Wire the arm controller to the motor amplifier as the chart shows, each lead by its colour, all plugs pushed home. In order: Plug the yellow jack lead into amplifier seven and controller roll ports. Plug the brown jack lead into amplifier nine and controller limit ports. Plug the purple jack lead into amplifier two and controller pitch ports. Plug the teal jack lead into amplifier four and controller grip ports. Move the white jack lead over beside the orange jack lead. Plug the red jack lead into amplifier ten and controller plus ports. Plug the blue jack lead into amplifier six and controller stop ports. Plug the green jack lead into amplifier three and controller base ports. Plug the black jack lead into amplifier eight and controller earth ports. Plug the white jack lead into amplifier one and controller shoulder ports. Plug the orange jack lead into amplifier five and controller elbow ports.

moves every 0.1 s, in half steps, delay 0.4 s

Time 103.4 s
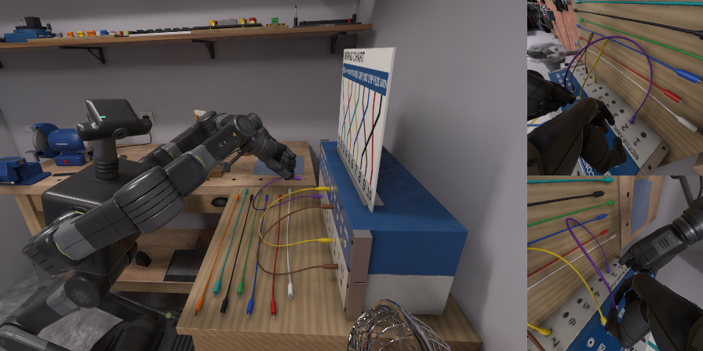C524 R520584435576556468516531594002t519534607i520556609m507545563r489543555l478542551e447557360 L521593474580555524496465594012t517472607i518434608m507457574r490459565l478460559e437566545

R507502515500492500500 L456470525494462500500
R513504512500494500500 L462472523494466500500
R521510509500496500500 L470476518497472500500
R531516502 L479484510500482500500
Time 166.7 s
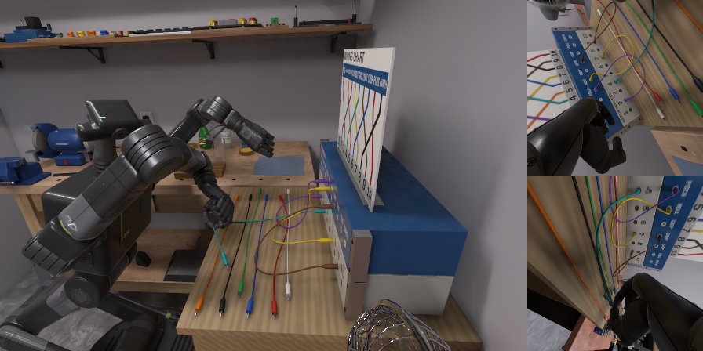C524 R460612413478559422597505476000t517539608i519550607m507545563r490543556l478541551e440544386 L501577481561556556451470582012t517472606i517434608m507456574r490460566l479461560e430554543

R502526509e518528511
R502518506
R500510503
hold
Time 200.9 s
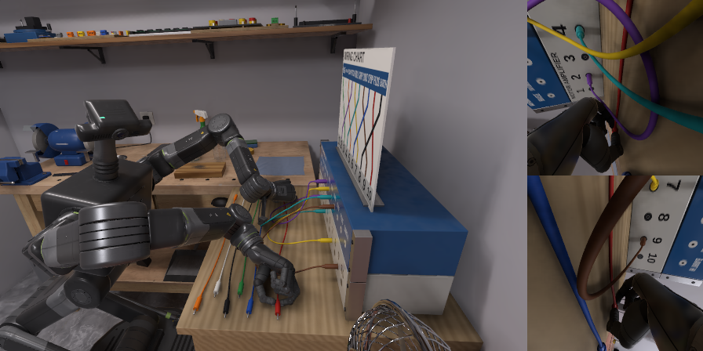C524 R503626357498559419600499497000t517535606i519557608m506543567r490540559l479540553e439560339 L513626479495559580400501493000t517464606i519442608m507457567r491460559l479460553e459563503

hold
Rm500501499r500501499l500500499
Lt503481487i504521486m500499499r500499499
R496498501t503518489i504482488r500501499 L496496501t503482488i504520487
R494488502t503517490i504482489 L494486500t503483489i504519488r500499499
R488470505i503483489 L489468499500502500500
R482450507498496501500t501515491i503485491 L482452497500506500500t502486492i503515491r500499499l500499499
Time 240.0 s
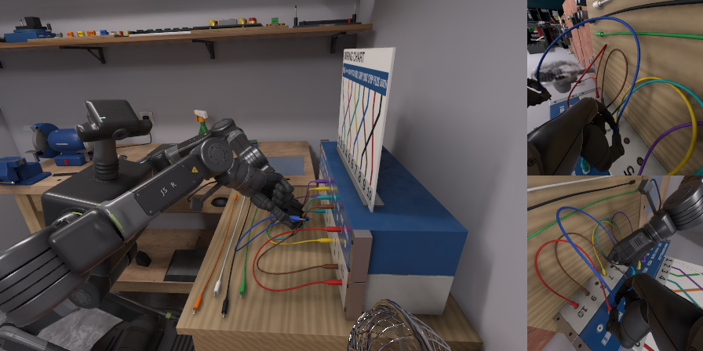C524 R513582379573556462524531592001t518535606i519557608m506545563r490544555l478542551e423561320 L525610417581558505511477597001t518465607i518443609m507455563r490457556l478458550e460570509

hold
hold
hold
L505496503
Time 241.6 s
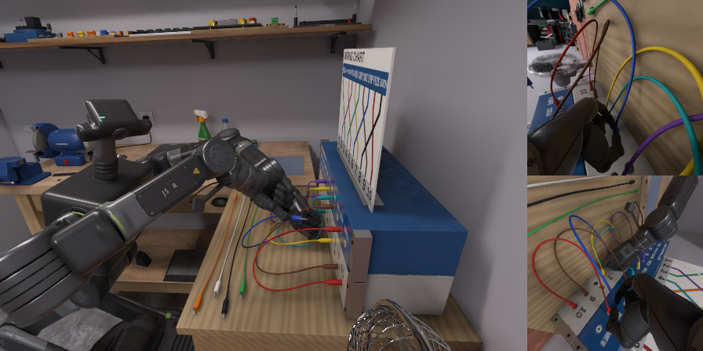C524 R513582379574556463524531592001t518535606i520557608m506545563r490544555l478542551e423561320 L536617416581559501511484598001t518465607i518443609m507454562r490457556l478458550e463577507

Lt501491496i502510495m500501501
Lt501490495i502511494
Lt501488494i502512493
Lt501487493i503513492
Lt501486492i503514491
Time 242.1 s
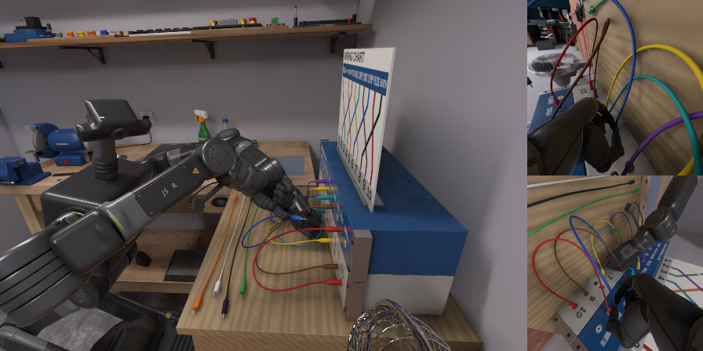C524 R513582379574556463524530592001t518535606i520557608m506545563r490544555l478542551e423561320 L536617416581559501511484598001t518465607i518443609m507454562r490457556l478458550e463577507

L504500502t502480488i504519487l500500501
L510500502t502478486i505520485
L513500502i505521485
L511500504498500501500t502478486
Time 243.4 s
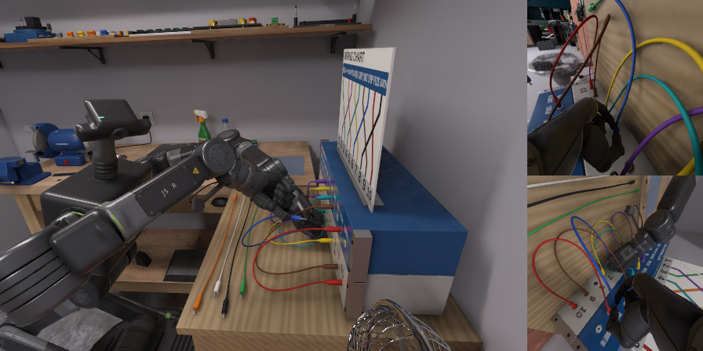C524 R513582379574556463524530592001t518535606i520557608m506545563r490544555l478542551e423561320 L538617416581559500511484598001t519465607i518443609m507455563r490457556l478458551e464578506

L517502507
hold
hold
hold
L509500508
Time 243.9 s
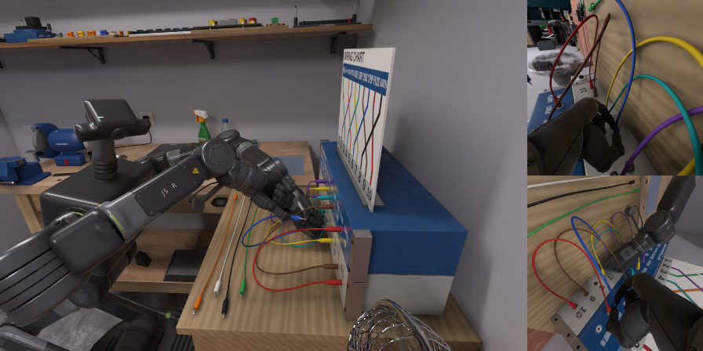C524 R513582379574556463524530592001t518535606i520557608m506545563r490544555l478542551e423561320 L538617416581559500511484598001t519465607i518443609m507455563r490457556l478458551e464579506

hold
L511500506
L514498507
hold
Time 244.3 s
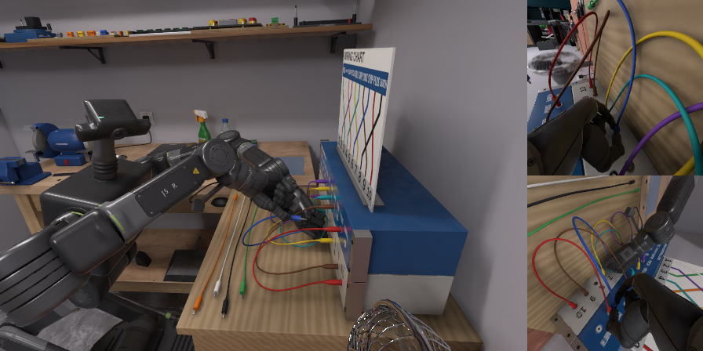C524 R513582379574556463524531592001t518535606i520557608m506545563r490544555l478542551e423561320 L539617416581559500511484598001t519465607i518443608m507455563r490457556l478458551e464579505

L512498508
L509498508
L504498507
L500498506
L493496504
L491494502
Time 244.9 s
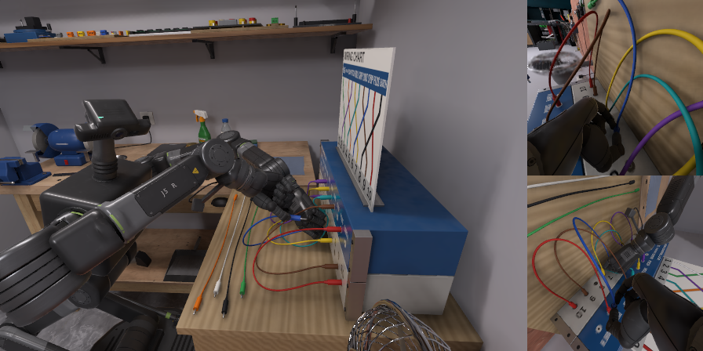C524 R513582379574556463524530592001t518535606i520557608m506545563r490544555l478542551e423561320 L539617416581559500512484598001t519465607i518443608m507455563r490457556l478458551e464579505

hold
hold
L491494502t502478485
Lt502484490i504515489m500500502r500501502l501500501
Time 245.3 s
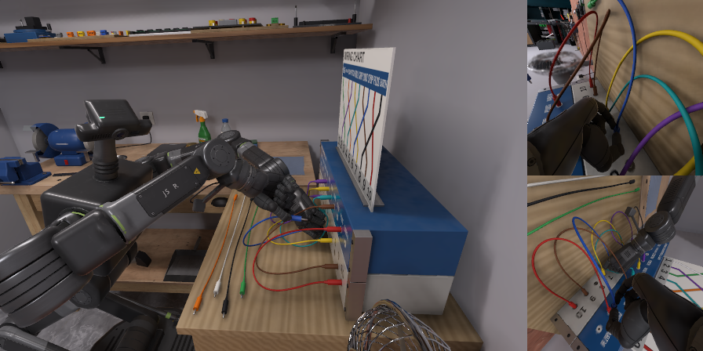C524 R514583379574556463524531592001t518535606i520557608m506545563r490544555l478542551e423561320 L539617416581559500511484598000t518464607i518443609m507455563r490457556l478458551e464579506

L490494501t500497496i501502495m500501507r500502506l501501503
Lt500507499i500492498r500501506l501502507
L490494501t500509500i499491498m500501505r500502508
L494494502t500510502i499491501r500501505
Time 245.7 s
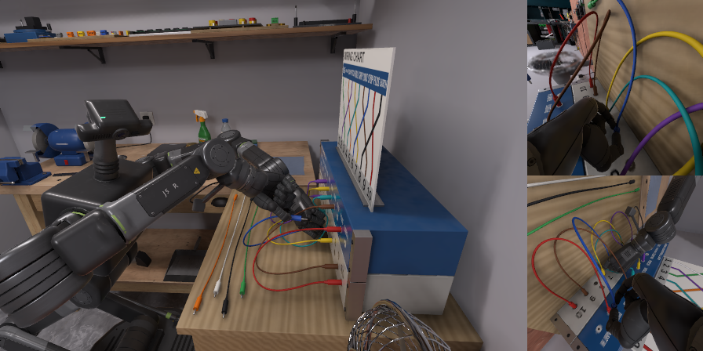C524 R514582379574556463524531592001t518535606i520557608m506545563r490544555l478542551e423561320 L539617416581559501511484598000t518464607i518443610m507455563r490457556l478458551e464578506

L494494502t500504501m499500505l500501502
L489488502i500499501r500500501e497490503
R498498504 L474474504502500499500t500499499l501501502e492476507
R498498507500498500500 L460458509504498499500i500501500
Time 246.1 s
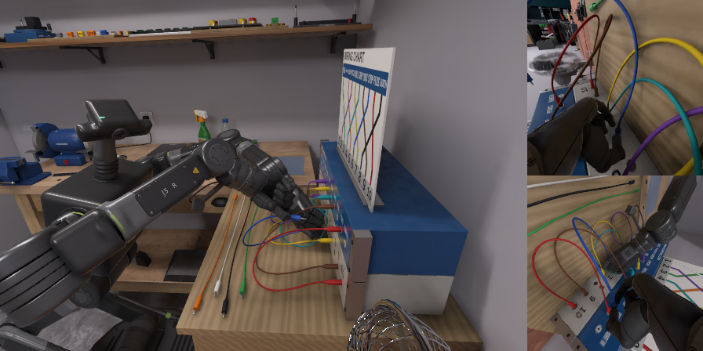C524 R513582379574556463524530592001t518535606i520557608m506545563r490544555l478542551e423561320 L537616416581559501511484598009t518470606i518436607m507457570r490460564l479460558e464578506

R502498514500494500500 L444440517510492499500
R509502519498492501500 L436428524514488498500
R513504524498490501500 L431416528520484499500
R512504526500488500500 L431416533523482499500l500499500e465422496
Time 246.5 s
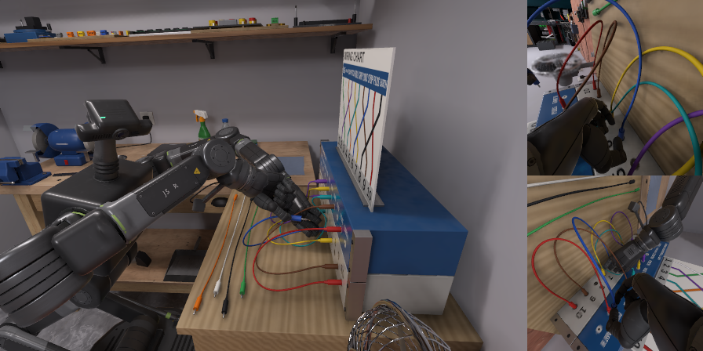C524 R514582379574556463524531592001t518535606i520557608m506545563r490544555l478542551e423561320 L534613416581559501511483598012t518472607i518433608m506457574r490460566l479461560e463575507

R511502528500488500500 L435418544521480500500e460424500
R508502525500490500500 L442430556516478500500
R508502522500492500500 L456446578510476499500
R507502518500494500500 L466462595503474500500
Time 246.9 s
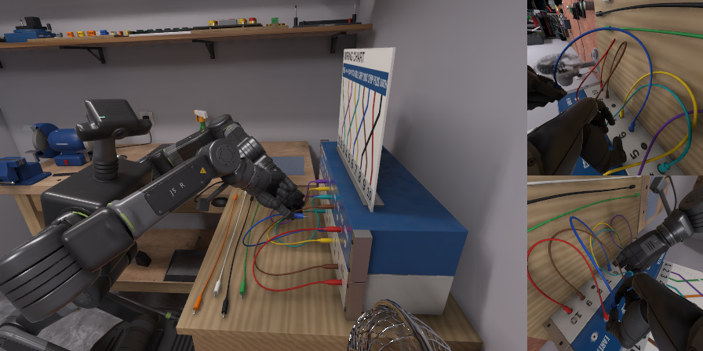C524 R516583383576556467518531593001t518535606i520557608m506545563r490544555l478542551e425561321 L522599421581557514502473596012t518472606i518434608m506457575r490460566l479461560e458564510

R506500516500494500500 L474474607498472501500e461488565
R505500512 L475478612497470500500e457490569
R504500510500496500500 L475478614497470500500e455496571
R504498510500494500500 L475476612496472498500e457504566
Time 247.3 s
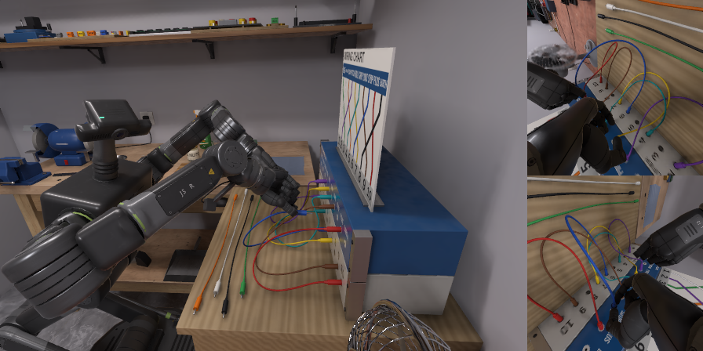C524 R518584388578556472512531594001t518535606i520557608m506545563r490544555l478542551e428562323 L512586434578554531488464592012t518472606i518434608m506457575r490460566l479461560e450552513

R503500513500494500500 L475476612497472500500e456510568
R506502513502496499500 L478478609497472500500e456512562
R514504509504496499500 L482482592497476500500e461510550
R522510504510496499500 L484484573497480500500
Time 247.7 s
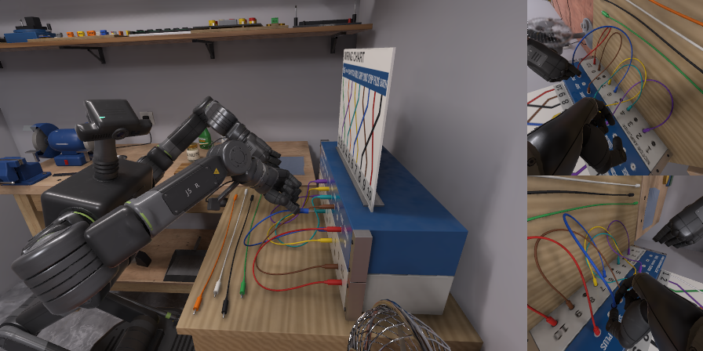C524 R519585390578556474509531595001t518535606i520557608m506545563r490544555l478542551e430563325 L506582457571555545470466589012t518472606i518434608m506457575r490460566l479461560e441550527

R533518498517498498500 L489490542
R542524493520500499500 L494494518500494500500
R536520493517500498500e514526501
R526512496511500498500e508516501
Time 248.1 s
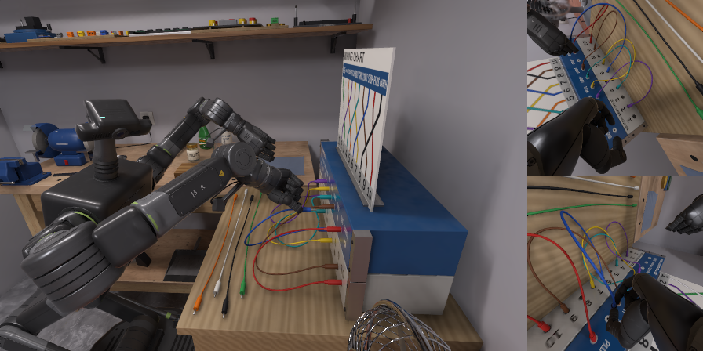C524 R521586392579557478506529595001t518535606i520557608m506545563r490544555l478542551e431564326 L502578477563556555455469584012t518472606i518434608m506457575r490460566l479461560e432552540

R510504499506500498500e503508500 L497496500
hold
hold
hold
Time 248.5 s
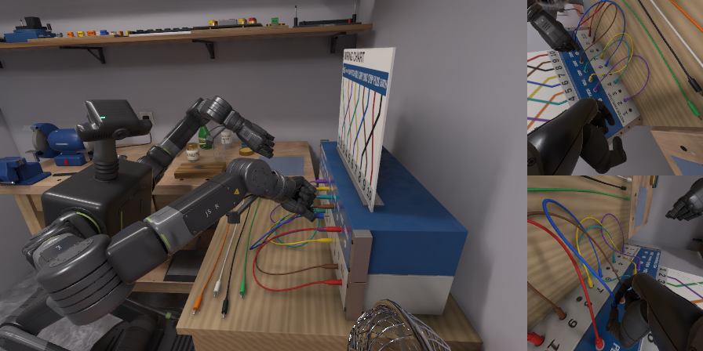C524 R529590392580559485505518598001t518535606i520557608m506545563r490544555l478542551e434569326 L501578481560556557451469582012t518472606i518434608m506457575r490460566l479461560e430553543

hold
R506498498t502506497
R512498495501500502500
R513498497i500494496
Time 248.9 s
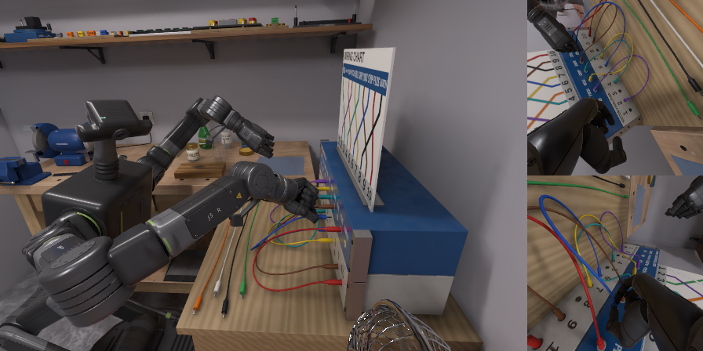C524 R530591392580558486505516599001t518535606i520557608m506545563r490544555l478542551e435570326 L501577481560556557451469582012t518472606i518434608m506457575r490460566l479461560e430553543

R511496498i500494497
R508496501t500506497
R506498500i501495497
hold
Rt500507497i501494497
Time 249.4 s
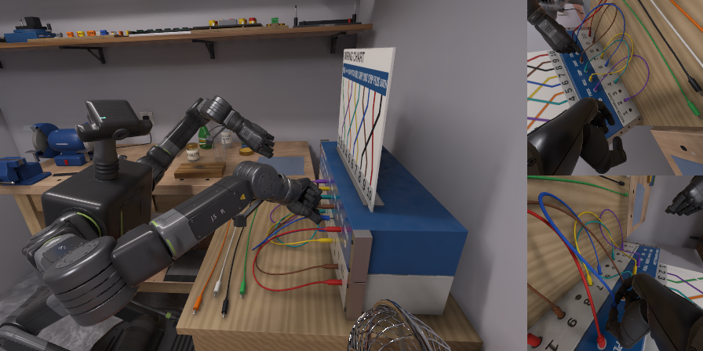C524 R532591391580559487505516599001t519535606i519557608m506545563r490544555l478542551e436571326 L501578481560556557451469582012t518472606i518434608m506457575r490460566l479461560e430553543

Rt500508496i501492496
Rt500510495i502491495
Rt500511495i502490495
R497498500t500513493i502488493
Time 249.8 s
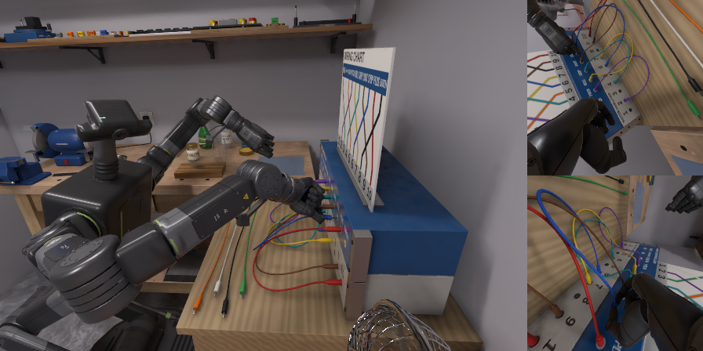C524 R533590391580559487505515599001t519535606i518557608m506545563r490544555l478542551e437571327 L501577481560556557451469582012t518472606i518434608m506457575r490460566l479461560e430553543

R490498501
R487498501t501512494i500489493
R489498499t502507497i494493495
Rt503505498i493494496
hold
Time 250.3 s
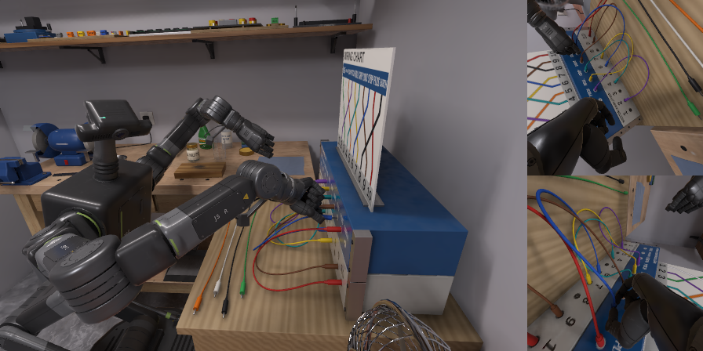C524 R533590392580559487505515599001t519535606i521557608m506545563r490544555l478542551e437571327 L501578481560556557451469582012t518472606i518434608m506457575r490460566l479461560e430553543

Ri500494497 L498498501
Ri501495498
hold
hold
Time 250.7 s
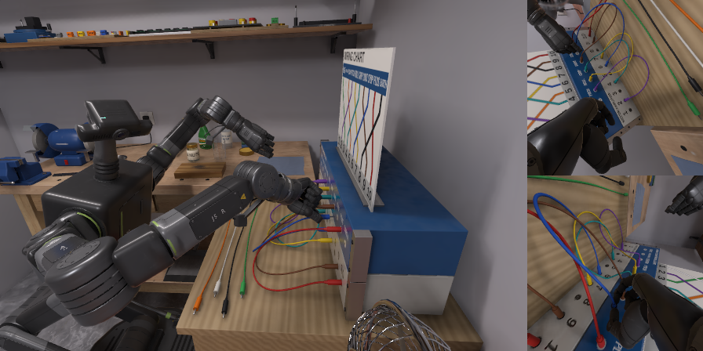C524 R532591392580559486505516599001t518535606i520557608m506545563r490544555l478542551e436571326 L501577481560556557451469582012t518472606i518434608m506457575r490460566l479461560e430553543

R497498500500494497500
R498498501499488496500
R502498499
R506496500
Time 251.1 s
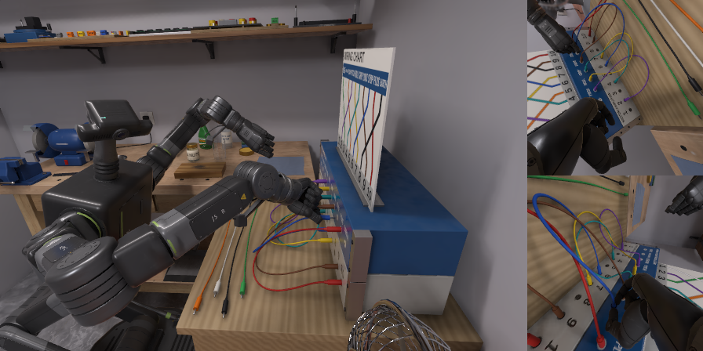C524 R532591392580559486505516599001t519535606i519557608m506545563r490544555l478542551e436571326 L501578481560556557451469582012t518472606i518434608m506457575r490460566l479461560e430553543

R507496499
R506498500
R503498500
hold
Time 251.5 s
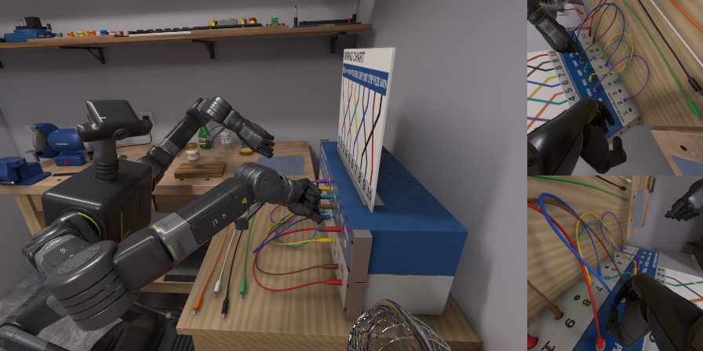C524 R532591392581557490500516599001t519535606i519557608m506545563r490544555l478542551e436573326 L501578481560556557451469582012t518472606i518434608m506457575r490460566l479461560e430553543

hold
R502498499
R504500499
hold
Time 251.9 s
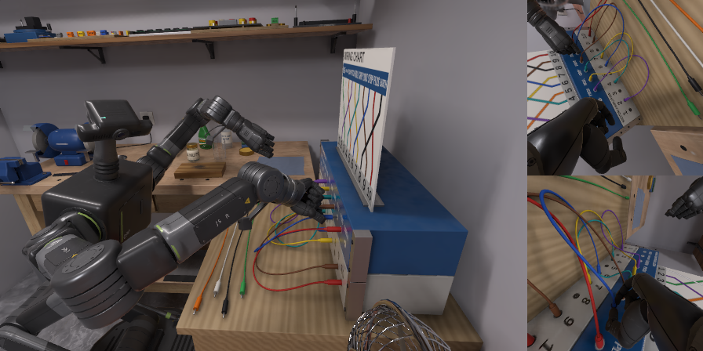C524 R534591392581557490500516599001t519535606i519557608m506545563r490544555l478542551e437573327 L501578481560556557451469582012t518472606i518434608m506457575r490460566l479461560e430553543

Rt500508496i501493496
Rt500509496i502492496
Rt500510495i502491495
Rt500512494i502489494
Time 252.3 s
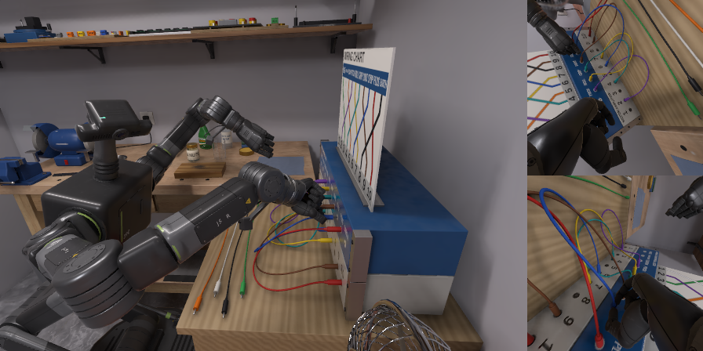C524 R534591392581557490500516599001t519535606i519557608m506545563r490544555l478542551e437573327 L501577481560556557451469582012t518472606i518434608m506457575r490460566l479461560e430553543

R503498497t501517490i503484489r500499501
R510496496t502521487i504481486
R513496497
hold
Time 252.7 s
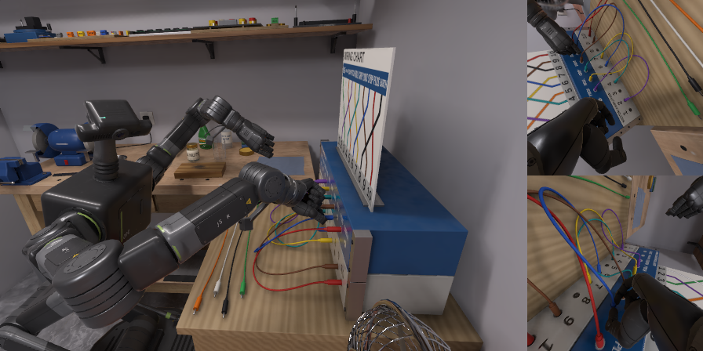C524 R534591392581557490500516599001t519535606i519557608m506545563r490544555l478542551e437573327 L501578481560556557451469582012t518472606i518434608m506457575r490460566l479461560e430553543

Rr500501499
hold
hold
R507498496
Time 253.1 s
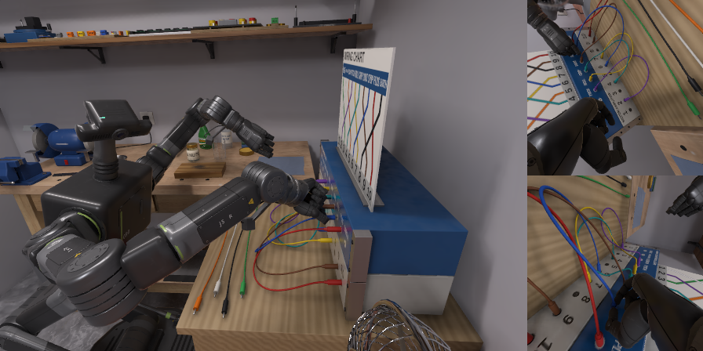C524 R535591391581558491500516599001t519535606i518557608m506545563r490543556l478542551e438573328 L501577481560556557451469582012t518472606i518434608m506457575r490460566l479461560e430553543

R512498495
R512498495
hold
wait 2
R512498495
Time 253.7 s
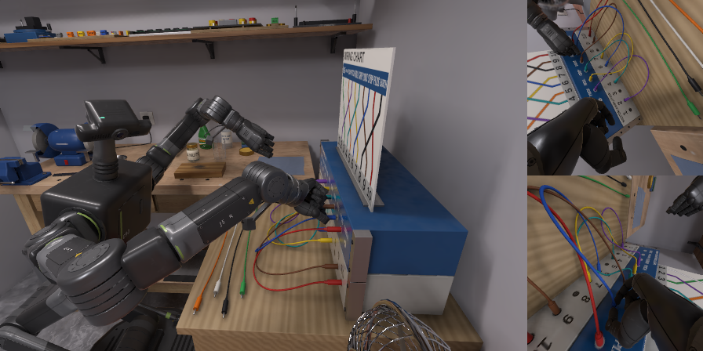C524 R536591391581558491500516599001t519535606i519557608m506545563r490543556l478542551e438574328 L501577481560556557451469582012t518472606i518434608m506457575r490460566l479461560e430553543

R513498494
hold
hold
hold
R510502494e500496503
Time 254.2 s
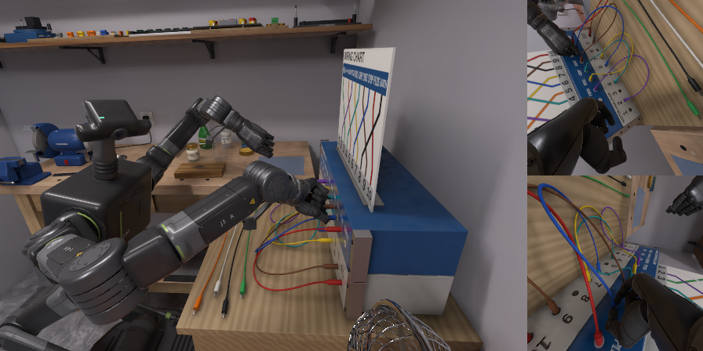C524 R536590391581558491500516599001t520535606i519557608m506545563r490543556l478542551e439574329 L501577481560556557451469582012t518472606i518434608m506457575r490460566l479461560e430553543

R513504494
R515502493t500521487
hold
hold
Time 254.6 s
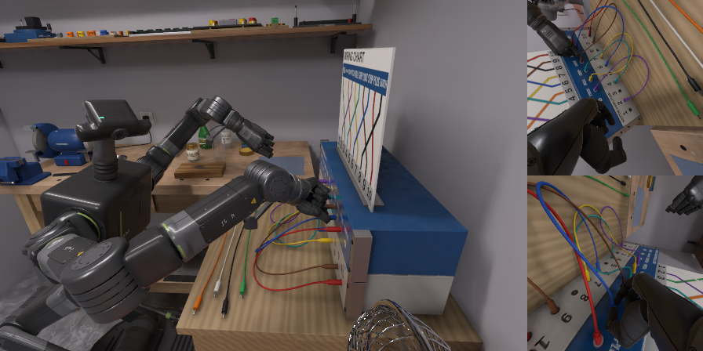C524 R537590391581558491500516599000t520535606i519557607m506545563r490543556l478542551e439574329 L501577481560556557451469582012t518472606i518434608m506457575r490460566l479461560e430553543

hold
hold
R508504493
R509504492
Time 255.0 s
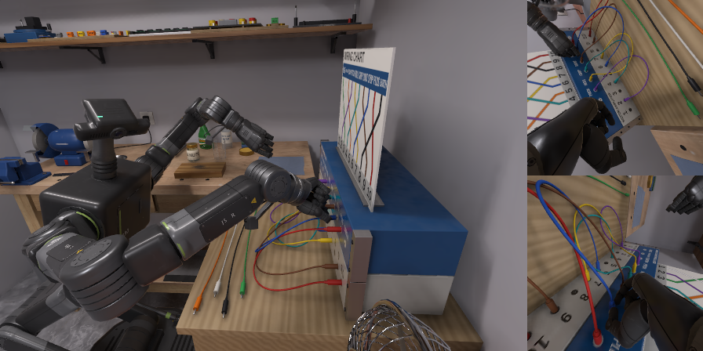C524 R537590391581558491500516599000t519536606i519557607m506545563r490543556l478542551e439573329 L501577481560556557451469582012t518472606i518434608m506457575r490460566l479461560e430553543

R512504492
R513506491
hold
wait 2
R515506490
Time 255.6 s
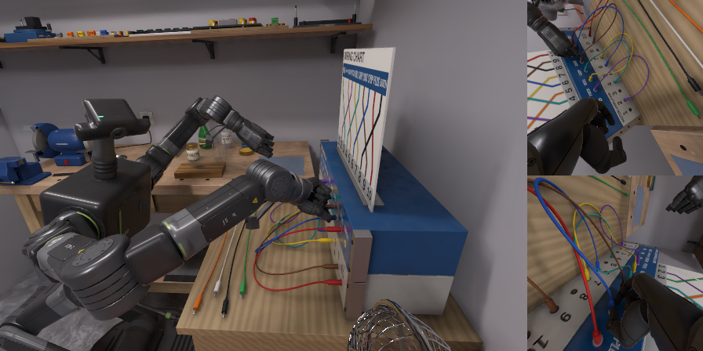C524 R538590391581558491500516599000t518536605i519557607m506545563r490543556l478542551e439573330 L501577481560556557451469582012t518472606i518434608m506457575r490460566l479461560e430553543

R518506490
R519506489
R516506488
hold
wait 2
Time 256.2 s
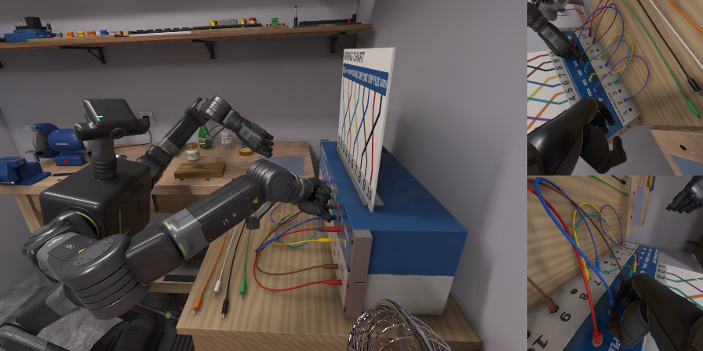C524 R538590391581558491500516599000t518536605i519557607m506545563r490543556l478542551e439573330 L501577481560556557451469582012t518472606i518434608m506457575r490460566l479461560e430553543

R506504492
R502502493
R496500495
R492498497
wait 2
